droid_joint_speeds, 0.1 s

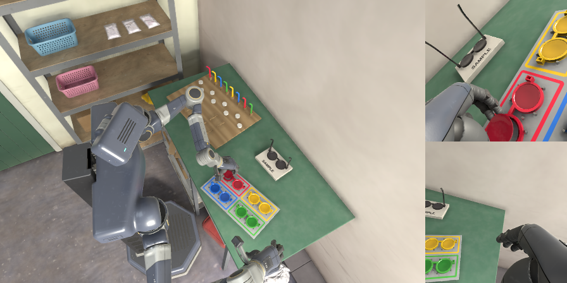R joints 89 85 -51 90 106 -89 10, 421 -396 308, 1 39 -92, 100 6 3, 96, tips 15 -12 123, 21 106 124, 4 106 125, -13 107 122, -28 104 102. L joints 21 86 -108 108 42 -78 100, 454 34 38, 0 0 -100, -100 -3 0, 42, tips 15 -18 124, 24 -74 125, 6 -74 125, -10 -40 64, -21 -39 58. Torso joints 577. Base. Camera 214 -544 1274, 14 53 -83, 97 -26 0

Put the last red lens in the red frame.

[0.00, 0.00, 0.00, 0.00, 0.00, 0.00, 0.00, 0.00, 0.000, 0.000, 0.000, 0.000, 0.000, 0.000, 0.000, 0.000, 0.000, 0.000, 0.000, 0.000, 0.000, 0.000, 0.000, 0.01, -0.05, -0.05, -0.02, -0.06, 0.03, 0.01, 0.60, 0.000, 0.000, 0.000, 0.000, 0.000, 0.000, 0.000, 0.000, 0.000, 0.000, 0.000, 0.000, 0.000, 0.000, 0.000, 0.000, 0.000, 0.000, 0.00]
